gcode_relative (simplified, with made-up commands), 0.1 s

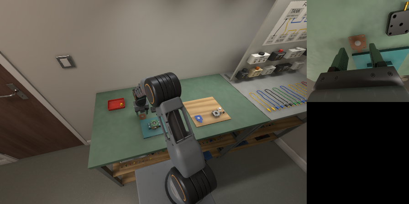R 536 91 50, -1 0 -100, 1 -100 0, 56. Base. Head -15 47. Camera 17 146 714, 66 -18 -73, -26 -97 0

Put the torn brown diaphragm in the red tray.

G91 G1 X0.0 Y0.0 Z-8.2
